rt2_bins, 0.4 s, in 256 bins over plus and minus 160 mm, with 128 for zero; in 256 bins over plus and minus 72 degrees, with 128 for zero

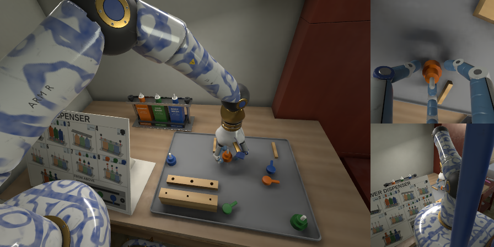R 462 -355 27, 0 0 -100, 19 98 0, 47, tips 0 -31 146, 27 16 146, -27 16 146. Base. Camera 77 -324 538, 71 21 -68, 20 -98 -9

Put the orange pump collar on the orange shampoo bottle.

0 128 128 127 128 128 128 191 128 132 128 125 126 128 131 126 128 128 128 128
